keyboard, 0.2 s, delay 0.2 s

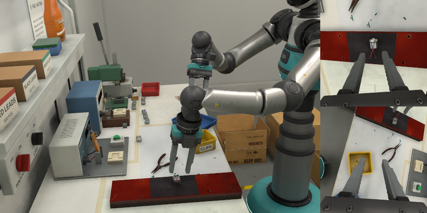R 106 474 1095, -12 85 -51, -95 -25 -19, 38. L 29 568 837, -18 98 5, 98 17 14, 37. Camera 1411, -2 40 92, 100 5 0

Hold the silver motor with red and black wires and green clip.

L> a2 f15 w6 x6
